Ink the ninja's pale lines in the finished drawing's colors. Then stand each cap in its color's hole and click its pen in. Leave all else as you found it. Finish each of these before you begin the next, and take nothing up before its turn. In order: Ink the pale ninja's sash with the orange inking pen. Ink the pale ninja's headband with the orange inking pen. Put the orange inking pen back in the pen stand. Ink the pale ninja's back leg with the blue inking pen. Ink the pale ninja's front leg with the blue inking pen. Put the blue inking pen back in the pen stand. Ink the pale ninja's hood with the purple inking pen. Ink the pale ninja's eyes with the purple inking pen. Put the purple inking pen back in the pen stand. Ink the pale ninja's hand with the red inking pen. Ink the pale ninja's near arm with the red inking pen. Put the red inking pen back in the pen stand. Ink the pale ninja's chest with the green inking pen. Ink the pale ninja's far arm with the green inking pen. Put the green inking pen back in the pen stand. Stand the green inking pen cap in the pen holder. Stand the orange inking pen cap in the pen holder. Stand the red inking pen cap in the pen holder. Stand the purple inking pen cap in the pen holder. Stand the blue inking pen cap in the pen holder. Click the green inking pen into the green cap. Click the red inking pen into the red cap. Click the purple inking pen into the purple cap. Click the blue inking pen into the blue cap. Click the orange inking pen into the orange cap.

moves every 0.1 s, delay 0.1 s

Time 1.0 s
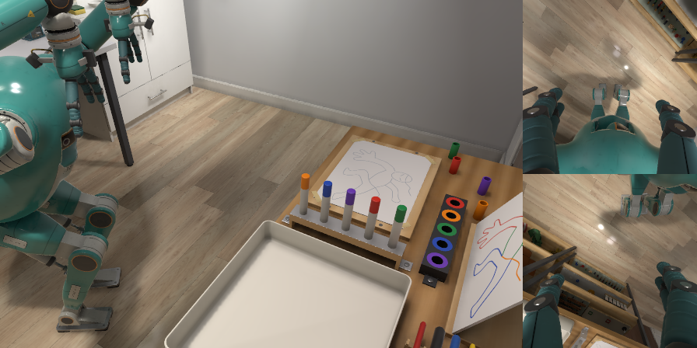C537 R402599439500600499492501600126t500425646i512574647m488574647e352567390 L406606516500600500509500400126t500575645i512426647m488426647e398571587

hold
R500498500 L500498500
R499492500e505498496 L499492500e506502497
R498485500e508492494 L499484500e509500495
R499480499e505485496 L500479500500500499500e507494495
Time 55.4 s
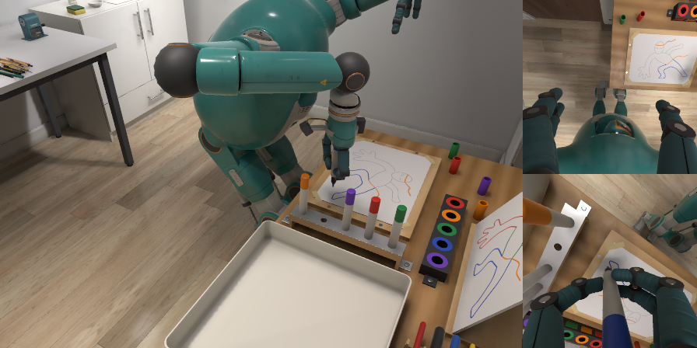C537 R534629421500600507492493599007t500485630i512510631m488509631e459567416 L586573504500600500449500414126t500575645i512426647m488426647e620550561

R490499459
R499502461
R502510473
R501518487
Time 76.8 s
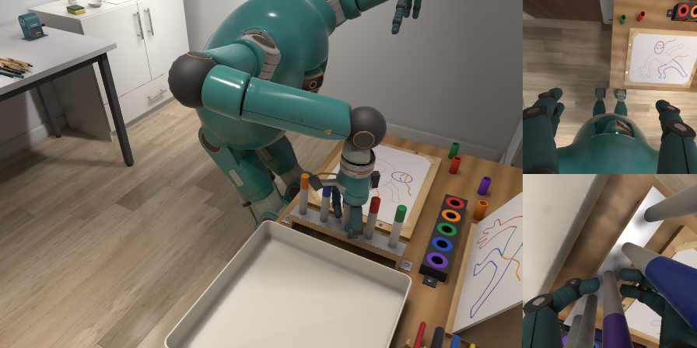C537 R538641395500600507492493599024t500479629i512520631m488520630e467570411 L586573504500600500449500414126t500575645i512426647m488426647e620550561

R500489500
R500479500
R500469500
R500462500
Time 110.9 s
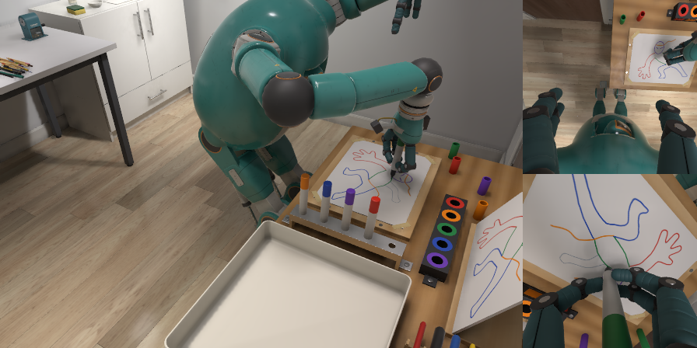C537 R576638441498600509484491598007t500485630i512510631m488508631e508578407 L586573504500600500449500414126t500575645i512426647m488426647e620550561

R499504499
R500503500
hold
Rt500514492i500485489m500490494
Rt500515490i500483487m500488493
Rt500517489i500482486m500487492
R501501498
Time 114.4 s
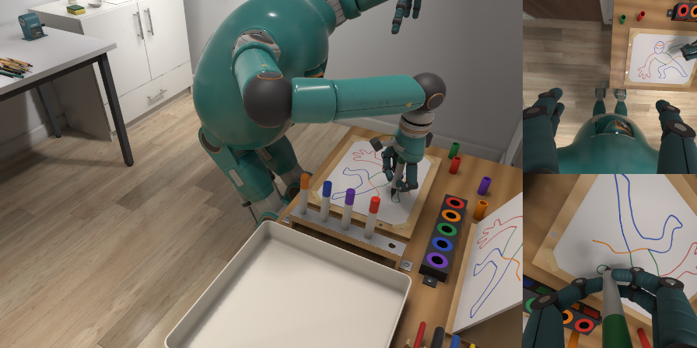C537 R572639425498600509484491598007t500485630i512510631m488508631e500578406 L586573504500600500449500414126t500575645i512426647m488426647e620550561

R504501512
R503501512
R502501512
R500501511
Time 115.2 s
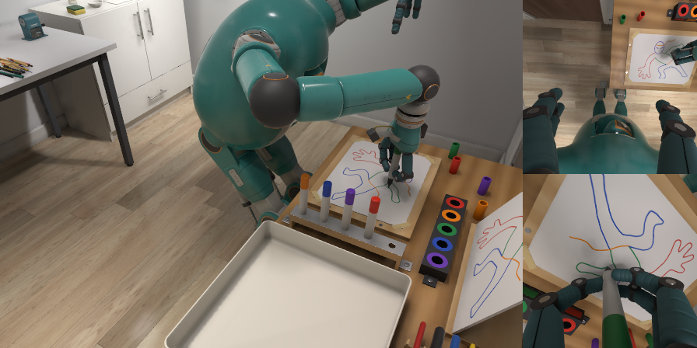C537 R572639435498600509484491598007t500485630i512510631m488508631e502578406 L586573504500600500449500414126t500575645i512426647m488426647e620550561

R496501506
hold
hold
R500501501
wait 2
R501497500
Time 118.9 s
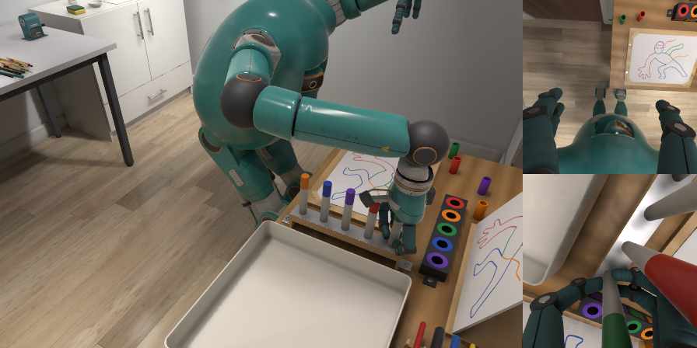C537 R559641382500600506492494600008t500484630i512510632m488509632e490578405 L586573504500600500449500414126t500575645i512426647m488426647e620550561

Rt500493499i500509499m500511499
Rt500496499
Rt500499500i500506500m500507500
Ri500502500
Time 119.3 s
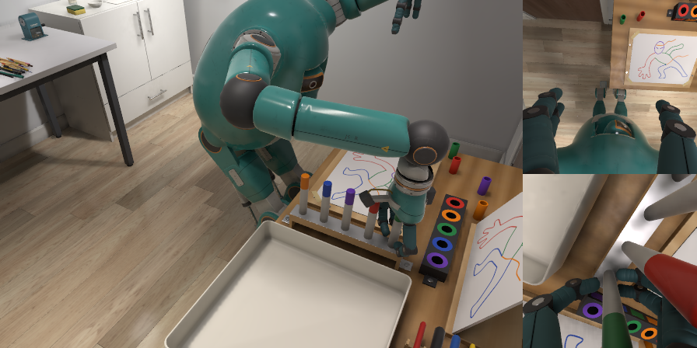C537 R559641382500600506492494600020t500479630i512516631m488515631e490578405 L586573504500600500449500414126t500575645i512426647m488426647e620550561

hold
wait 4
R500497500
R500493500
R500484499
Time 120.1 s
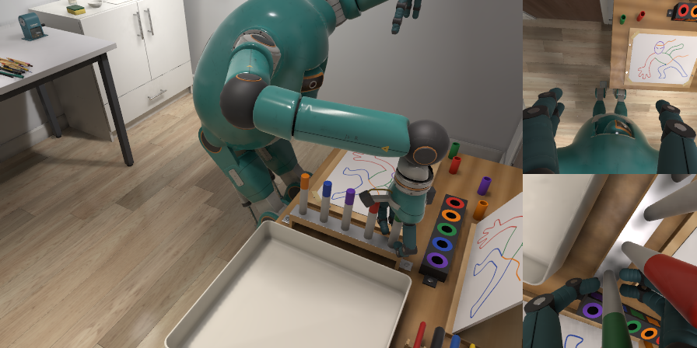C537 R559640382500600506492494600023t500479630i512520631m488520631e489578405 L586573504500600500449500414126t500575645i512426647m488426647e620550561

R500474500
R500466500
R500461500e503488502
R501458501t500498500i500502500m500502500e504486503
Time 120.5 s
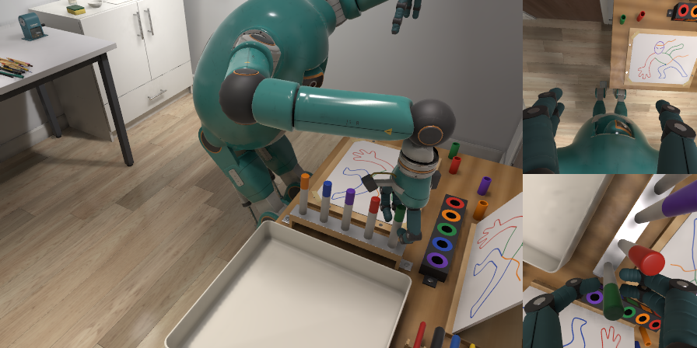C537 R559630382500600506492494600023t500479630i512520631m488520631e489575406 L586573504500600500449500414126t500575645i512426647m488426647e620550561

R501457504500501500500
R501460514500502501500
R502465528499503501500
R504474540499505500500
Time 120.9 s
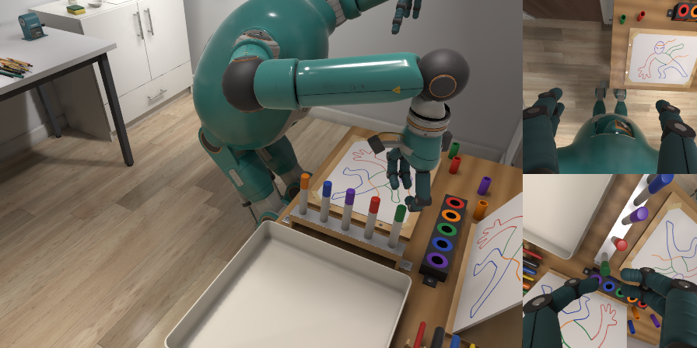C537 R559613384500600506494494600026t500478630i512521631m488521631e491570407 L586573504500600500449500414126t500575645i512426647m488426647e620550561

R504485547499506500500
R504494550499506501500
R505499550499506501500
R505500551499506500500e505493502
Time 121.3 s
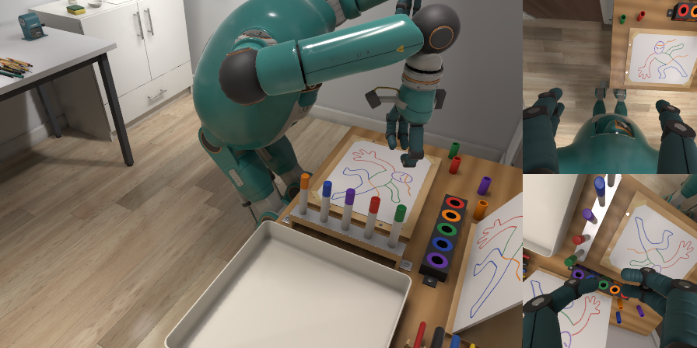C537 R561604404500600503502497600027t500477630i512522631m488522631e490567408 L586573504500600500449500414126t500575645i512426647m488426647e620550561

R505500551499506500500
R505500551500505500500
R505500550500505500500
R504502547499505500500
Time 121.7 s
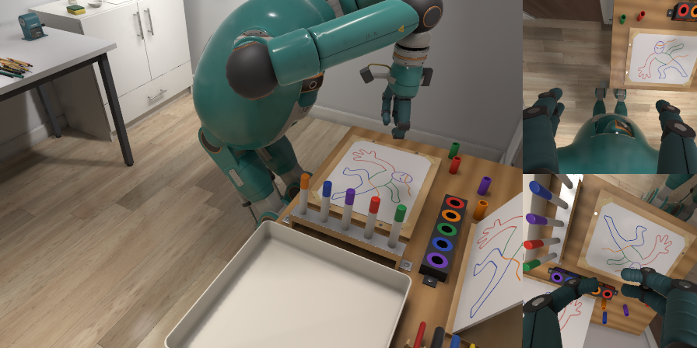C537 R563604427500600501511499599027t500477630i512522631m488522631e494565408 L586573504500600500449500414126t500575645i512426647m488426647e620550561

R504505540499505500500
R503507531500504500500
R502507521
R501506513501501500500
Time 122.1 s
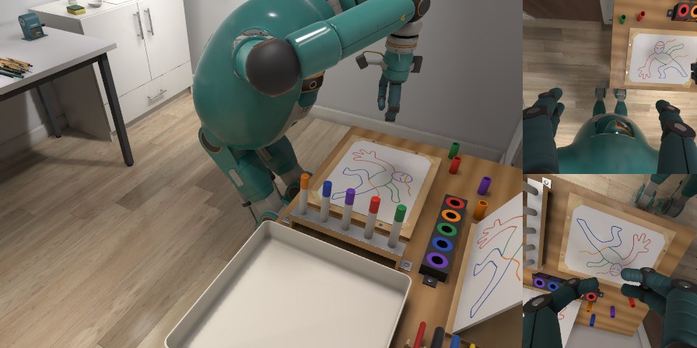C537 R565606444500600499518501598027t500477630i512522631m488522631e502564409 L586573504500600500449500414126t500575645i512426647m488426647e620550561

R501504507
R501502504500501500500
R500501502
hold
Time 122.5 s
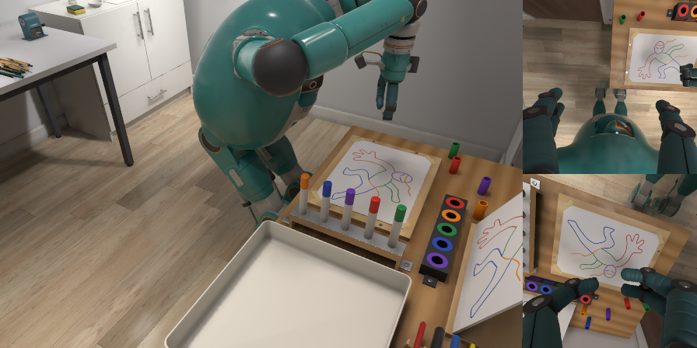C537 R566608449500600499519501598027t500477630i512522631m488522631e504565409 L586573504500600500449500414126t500575645i512426647m488426647e620550561

hold
hold
hold
R504502501500501500500
R510505504500503500500
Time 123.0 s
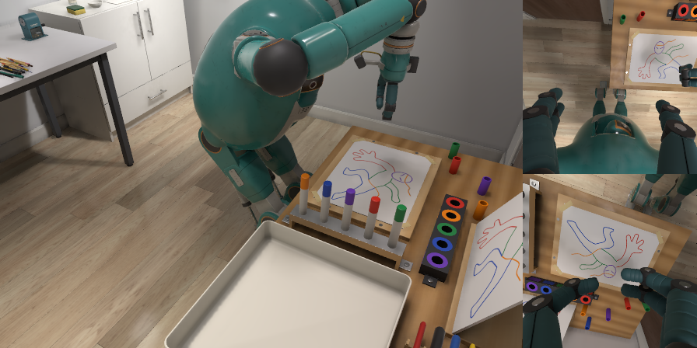C537 R566608449500600499519501598027t500477630i512522631m488522631e504565409 L586573504500600500449500414126t500575645i512426647m488426647e620550561

R518509507500505501500e519499504
R526513510500508501500
R535517513500511500500
R540521515500512499500
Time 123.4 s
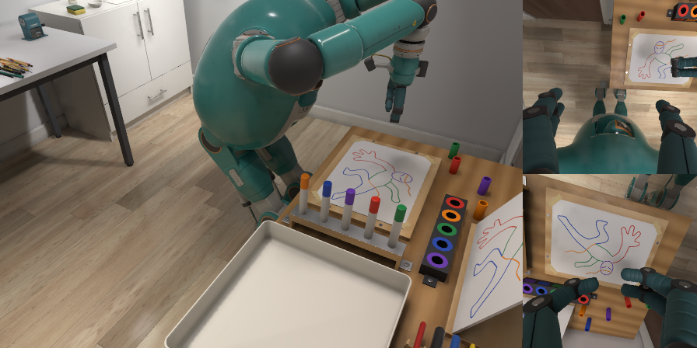C537 R572611451499600499525501597027t500477630i512522631m488522631e513565411 L586573504500600500449500414126t500575645i512426647m488426647e620550561

R543523516500513499500
R543522516500513500500
R543522517500513500500
R543522517500513499500e537509522
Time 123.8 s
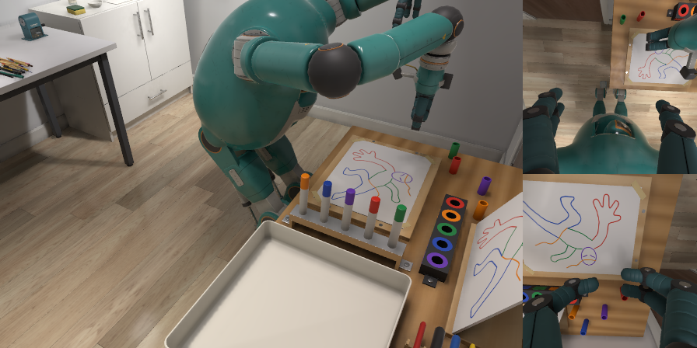C537 R590620457499600499543501590027t500477630i512522631m488522631e531569417 L586573504500600500449500414126t500575645i512426647m488426647e620550561

R543522516500513499500e535509523
R543521516500513499500e535511527
R538519515500512499500e530510526
R531516512499510499500
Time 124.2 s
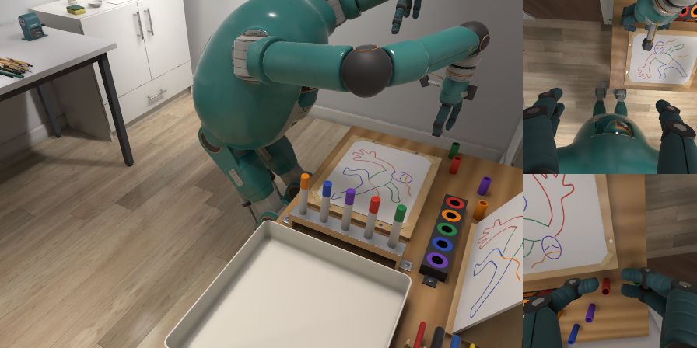C537 R611630465499600500562501578027t500477630i512522631m488522631e547574427 L586573504500600500449500414126t500575645i512426647m488426647e620550561

R523512508500507499500
R515509506500504499500
R509504503500503499500
R505502502
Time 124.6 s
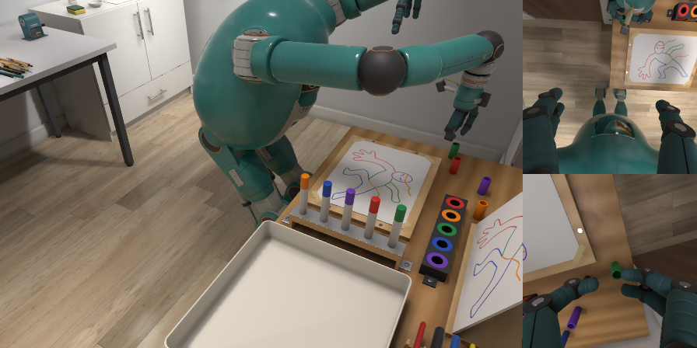C537 R621636469499600499570501571027t500477630i512522631m488522631e556578436 L586573504500600500449500414126t500575645i512426647m488426647e620550561

R503501501
R502501500
hold
R500500500500501500500
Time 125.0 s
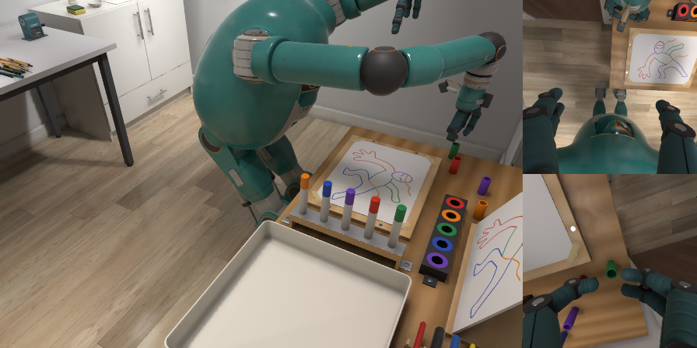C537 R624637469500600499572501570027t500477630i512522631m488522631e557578437 L586573504500600500449500414126t500575645i512426647m488426647e620550561

hold
hold
R501505501
R502511500
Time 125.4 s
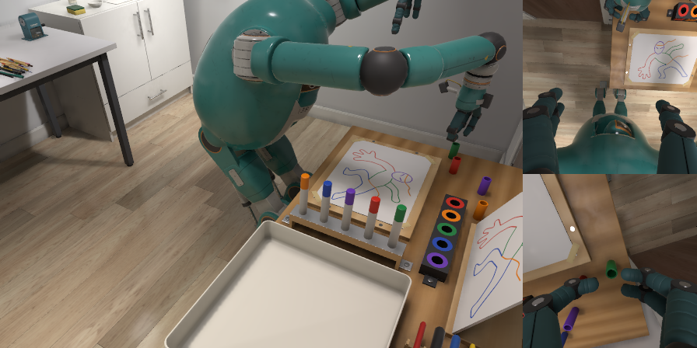C537 R624637469500600499572501569027t500477630i512522631m488522631e557578437 L586573504500600500449500414126t500575645i512426647m488426647e620550561

R502517500
R501519500t500505500i500495500m500495500
R500518500t500506500
R500513500i500495500m500494500
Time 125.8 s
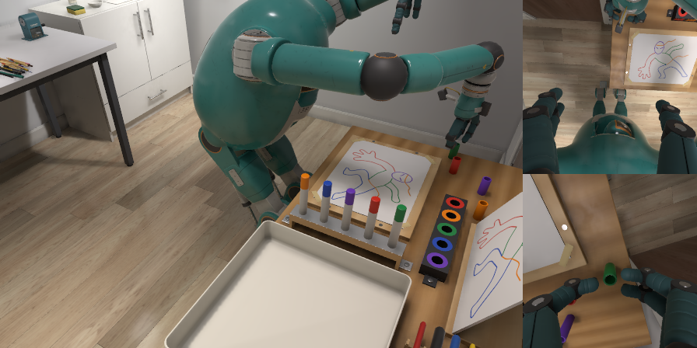C537 R625642469500600499572501569027t500477630i512522631m488521631e557582437 L586573504500600500449500414126t500575645i512426647m488426647e620550561

R500507500t500504500i500495500m500494500
Ri500495500m500494500
Rt500502500i500495500m500494500
Rt500503500i500495500m500494500
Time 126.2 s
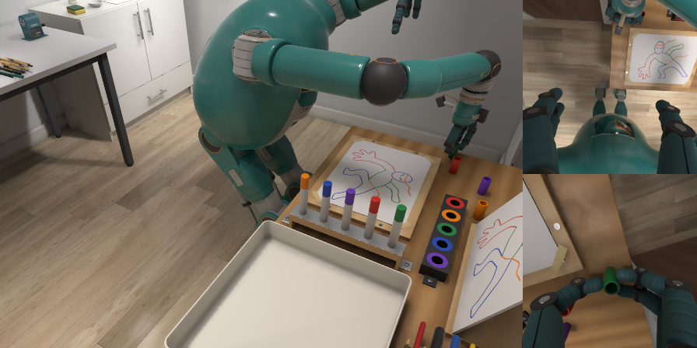C537 R625647469500600499572501569014t500484630i512515631m488514631e558584437 L586573504500600500449500414126t500575645i512426647m488426647e620550561

Rt500498499i500497499m500500499
Rt500501498i500499499m500498498
Rt500504497i500498498m500497497
Ri500498498m500496498
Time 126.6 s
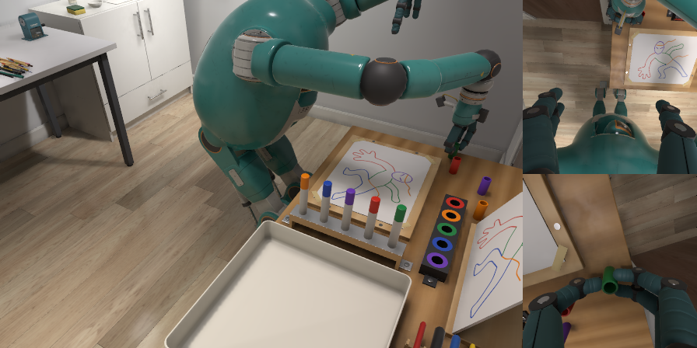C537 R625647469500600499572501569012t500483630i512512631m488512631e558584437 L586573504500600500449500414126t500575645i512426647m488426647e620550561

Ri500498499m500497499
Ri500497499m500496499
R500499500
R500495500m500496498
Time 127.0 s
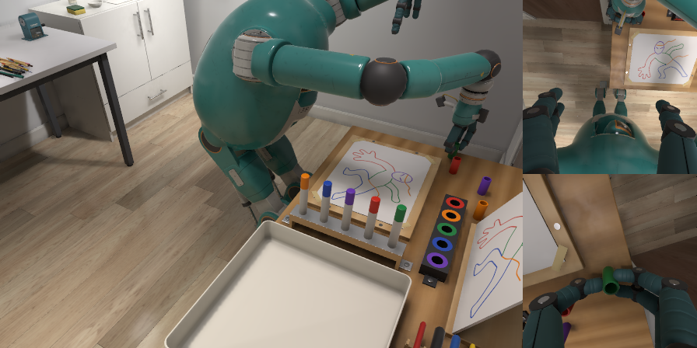C537 R625647469500600499572501569011t500484629i512512631m488512631e558584437 L586573504500600500449500414126t500575645i512426647m488426647e620550561

R500489500
R500478500
R499470496e497482499
R492470481e488482488
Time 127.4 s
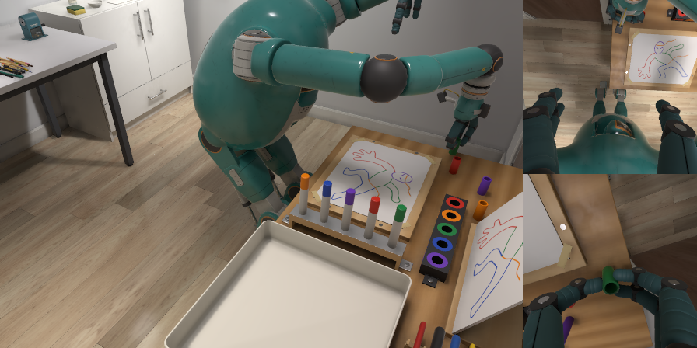C537 R625642469500600499572501569010t500484629i512512631m488511631e557582437 L586573504500600500449500414126t500575645i512426647m488426647e620550561

R485477465501500499500e478486476
R481484456
R480489453501500499500
R480495453501500499500
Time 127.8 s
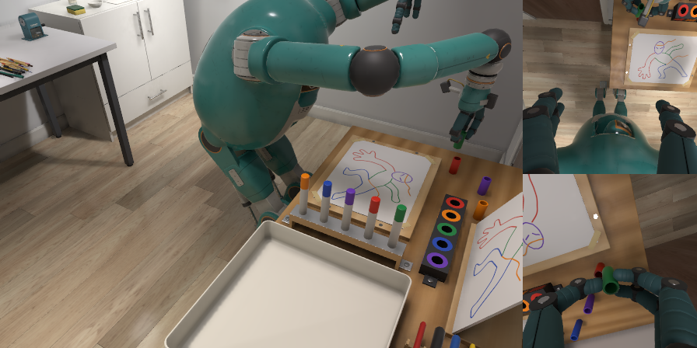C537 R619631456501600500572499569010t500484629i512512631m488511631e549575428 L586573504500600500449500414126t500575645i512426647m488426647e620550561

R479499451502500499500
R479502451502500499500
R479503452501500499500e470500481
R480503452501500499500e470499484
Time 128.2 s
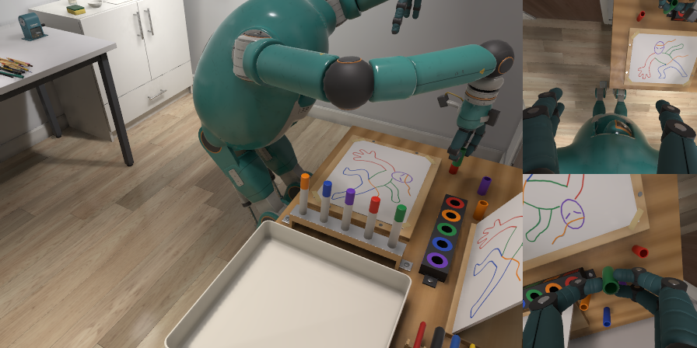C537 R609630435503600503572496569010t500484629i512512631m488511631e535576417 L586573504500600500449500414126t500575645i512426647m488426647e620550561

R480503452501500499500e473500486
R480504452501500499500
R479503452501500499500
R481502456
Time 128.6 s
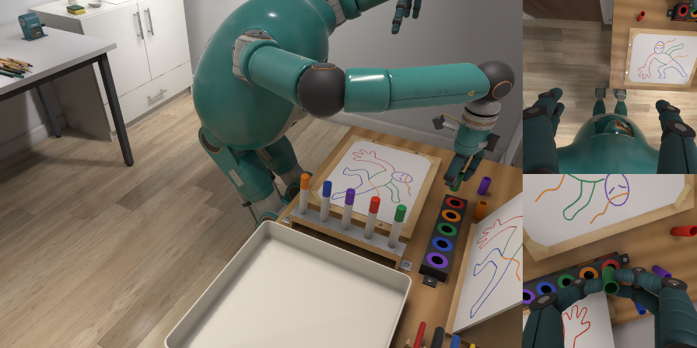C537 R601631417505600505572493569010t500484629i512512631m488511631e522577411 L586573504500600500449500414126t500575645i512426647m488426647e620550561

R484503463500500499500
R489504473500500499500
R493504482
R496504491
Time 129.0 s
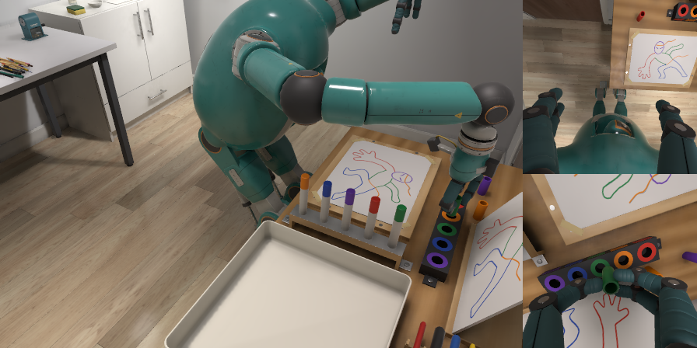C537 R593633398506600506572491569010t500484629i512512631m488511631e516578409 L586573504500600500449500414126t500575645i512426647m488426647e620550561

R499505497500500500500
R500504500t500503500i500497498
R500502501
R500501501
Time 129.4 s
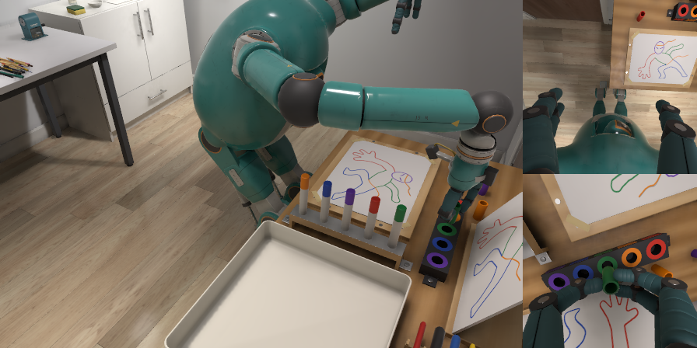C537 R592634396507600507572491569010t500484629i512512631m488511631e515579408 L586573504500600500449500414126t500575645i512426647m488426647e620550561

hold
hold
R500505500499500500500
R500510500498500501500
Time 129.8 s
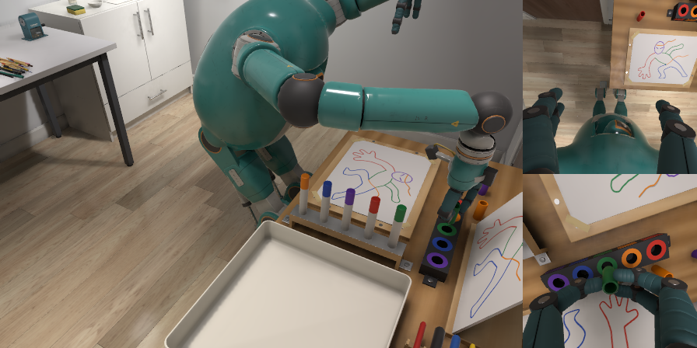C537 R592635396507600506572491569011t500484630i512512631m488511631e515579408 L586573504500600500449500414126t500575645i512426647m488426647e620550561

R500513500
R501513500499500501500e501500501
R500513500e502502500
R500513500e500503500
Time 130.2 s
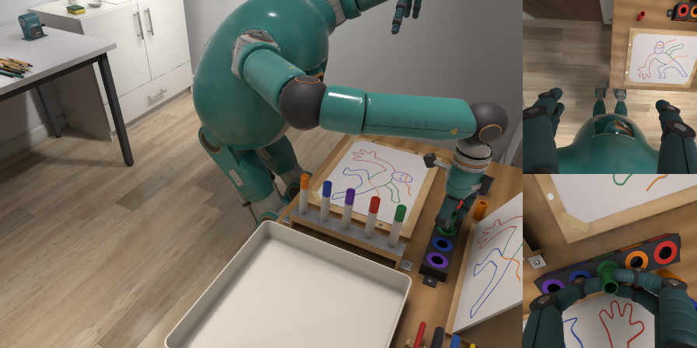C537 R592640396505600504572493569011t500484630i512512631m488511631e515581408 L586573504500600500449500414126t500575645i512426647m488426647e620550561

R499514500e500507499
R501509500e498503500
R499508500500500500500
hold
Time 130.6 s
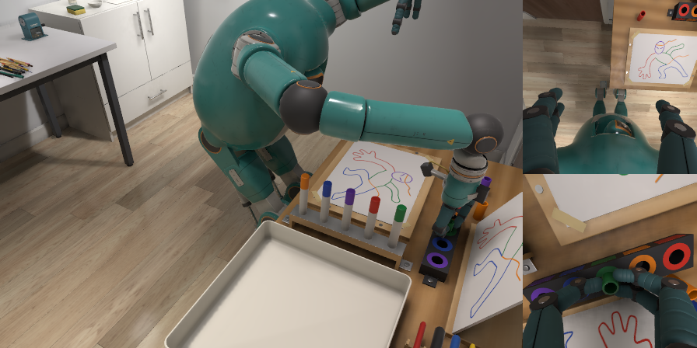C537 R592646396505600504572494569011t500484630i512512630m488511631e516583408 L586574504500600500449500414126t500575645i512426647m488426647e620550561

hold
R500500500
Rt500502499i500498499m500497498
Rt500501500i500499500m500499500
Rt500499500i500501500m500501500
Rt500498500i500502500m500502500
Rt500496500i500504500m500504500
Rt500495500i500505500m500505500
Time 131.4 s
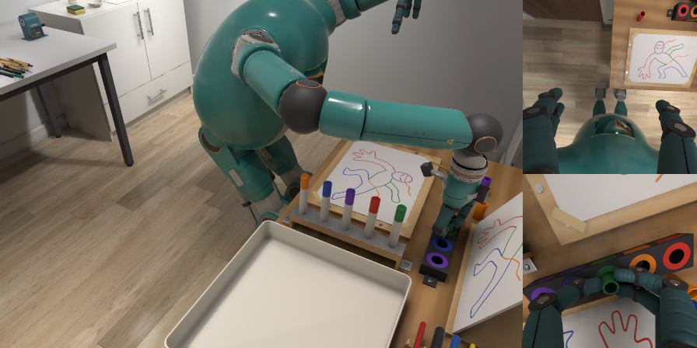C537 R592646396505600504572493569013t500483630i512513631m488512631e515582408 L586573504500600500449500414126t500575645i512426647m488426647e620550561

Rt500494500i500508500m500509500
Rt500497500i500506500
Rt500499499m500505499
hold
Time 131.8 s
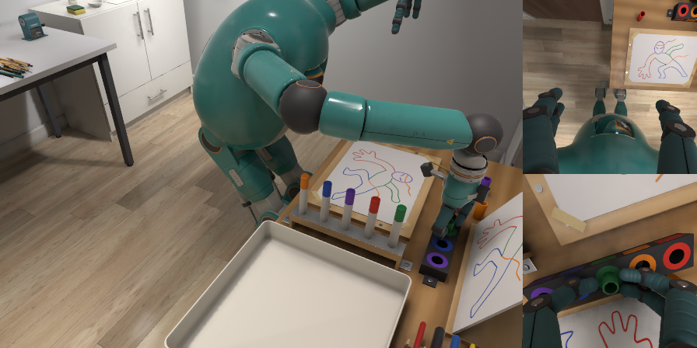C537 R592646396505600504572493569026t500477630i512520631m488521631e515583408 L586573504500600500449500414126t500575645i512426647m488426647e620550561

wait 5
R500499500
R500498500
R500494500
R500489500
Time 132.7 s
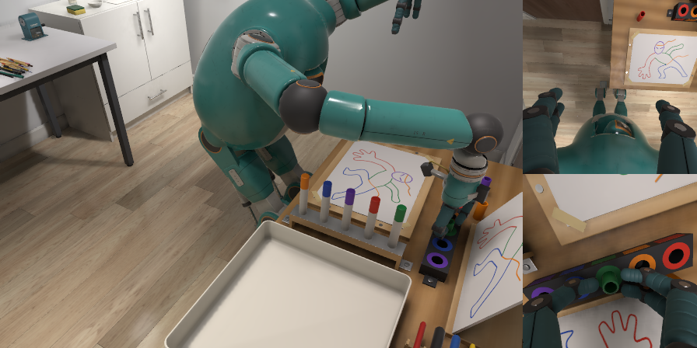C537 R592645396505600504572493569027t500477629i512521631m488522631e515582408 L586573504500600500449500414126t500575645i512426647m488426647e620550561

R502479501
R507472504
R523480515499500502500
R538493524498500503500
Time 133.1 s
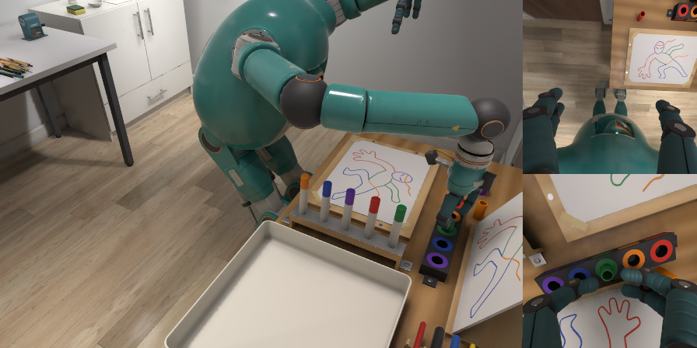C537 R592639396505600504572493569027t500477629i512521631m488522631e516580409 L586573504500600500449500414126t500575645i512426647m488426647e620550561

R542500527498500503500
R537500524498500502500
R527502518498500502500e531500519
R519503512498500501500e523498515
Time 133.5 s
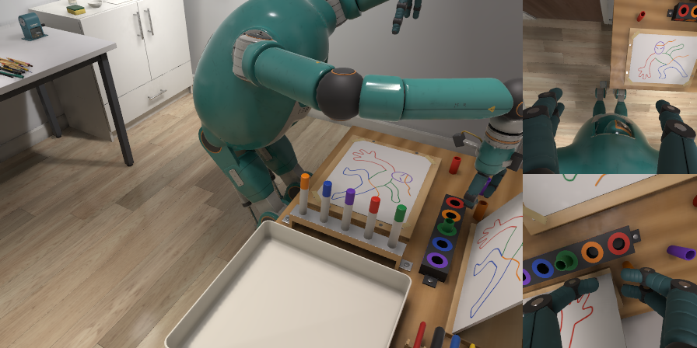C537 R609635407501600502572498569027t500477629i512521631m488522631e535580417 L587574504500600500449500414126t500575645i512426647m488426647e620550561

R511503507
R507502504
R503504502
R502501501500500500500
